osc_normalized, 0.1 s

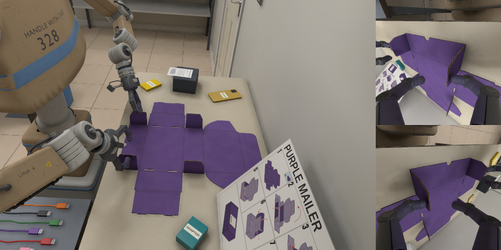R 285 -115 75, 34 57 -75, 0 80 60, 47, tips 0 -31 131, 0 33 131. L 284 72 75, 34 -56 -75, 0 80 -60, 47, tips 0 31 131, 0 -32 131. Base. Camera 450 -689 702, 2 75 -66, 100 2 6

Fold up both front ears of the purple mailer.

[0.003, 0.058, -0.032, 0.000, 0.000, 0.000, 0.24, 0.000, 0.000, 0.000, 0.000, 0.000, 0.000, -0.004, -0.057, -0.036, 0.000, 0.000, 0.000, 0.26, 0.000, 0.000, 0.000, 0.000, 0.000, 0.000, 0.000, 0.000, 0.000]
